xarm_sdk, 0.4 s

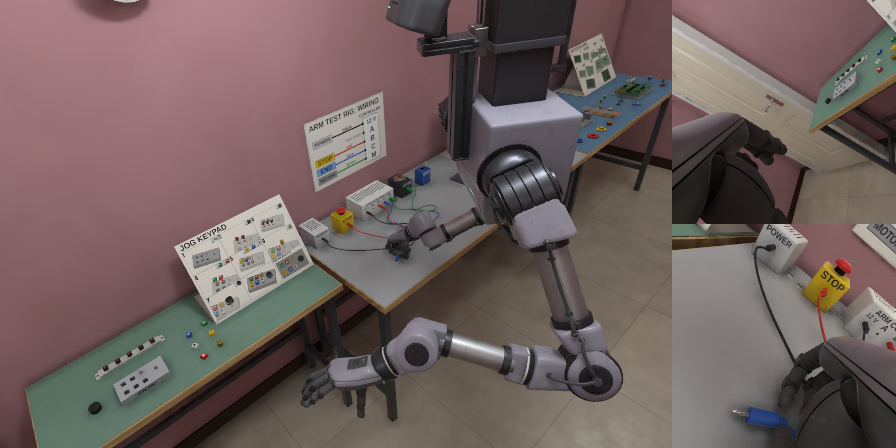R 211 -365 0, 0 1 -100, 64 -77 0, 7, tips 15 31 108, 22 61 110, 5 43 74, -11 40 66, -27 37 59. L 442 383 263, 43 27 -86, -89 26 -37, 96, tips 15 12 123, 26 -105 124, 5 -106 125, -16 -106 122, -40 -102 103. Base. Camera 351 886 1067, 5 -82 -58, -99 2 -12
right.set_servo_cartesian([211.5, -365.0, 0.0, -179.7, -0.2, 39.6])
right.set_gripper_position(58)
right.move_thumb(15.2, 30.7, 108.1)
right.move_index(22.2, 61.5, 109.8)
right.move_middle(5.0, 43.2, 73.7)
right.move_ring(-11.3, 40.2, 66.3)
right.move_little(-27.0, 37.4, 59.3)
left.set_servo_cartesian([441.9, 382.9, 263.4, -157.0, 20.6, -97.5])
left.set_gripper_position(850)
left.move_thumb(15.0, 12.0, 123.1)
left.move_index(25.9, -105.4, 124.4)
left.move_middle(5.0, -106.2, 125.3)
left.move_ring(-16.1, -106.3, 121.7)
left.move_little(-39.7, -102.0, 103.2)
base.move(0.0, 0.0, 0.0)

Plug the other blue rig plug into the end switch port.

right.set_servo_cartesian([210.8, -365.7, -1.5, -179.7, -0.3, 39.6])
right.set_gripper_position(0)
right.move_thumb(15.2, 35.7, 108.1)
right.move_index(20.9, 52.9, 109.8)
right.move_middle(5.0, 43.3, 73.5)
right.move_ring(-11.4, 40.0, 65.8)
right.move_little(-27.3, 37.2, 58.9)
